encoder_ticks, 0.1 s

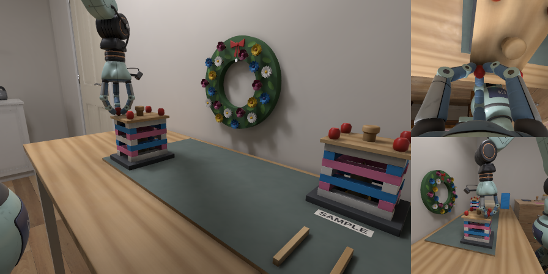R joints -30 15 113 -7 49 144, 352 201 178, -5 -6 -100, -32 -94 7, 15, tips 0 -15 146, 13 8 146, -14 8 146. Torso joints 268. Base. Camera 53 -525 283, 67 70 -25, 73 -69 1
1706,2217,3333,1965,2610,3683,15,0,-15,146,13,8,146,-14,8,146,268,0,0,2048

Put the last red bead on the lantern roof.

1706,2217,3333,1965,2610,3683,0,0,-8,143,4,2,141,-5,2,141,268,0,0,2048
